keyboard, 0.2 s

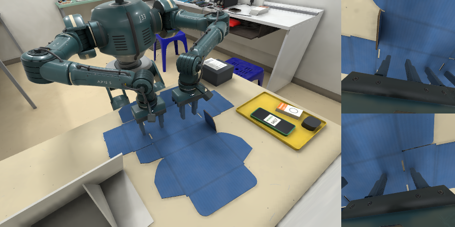R -102 495 457, 0 100 1, -89 0 -46, 64. L 39 469 500, 0 100 0, -89 0 -46, 40. Base. Camera 518, -4 68 73, 100 7 0

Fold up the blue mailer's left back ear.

R> a20 r33 w18 x35 L> a12 f12 w17 z36
